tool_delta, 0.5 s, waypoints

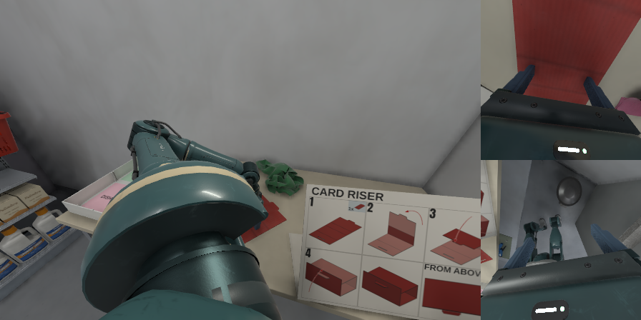R 374 201 -210, 0 100 0, 36 0 -93, 110. L 35 515 422, 3 100 2, -50 0 87, 96. Base. Head 69 31. Camera 529, 0 52 85, 100 0 0

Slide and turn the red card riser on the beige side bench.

R500499500500500500500 L555499505498501441501 B500500500
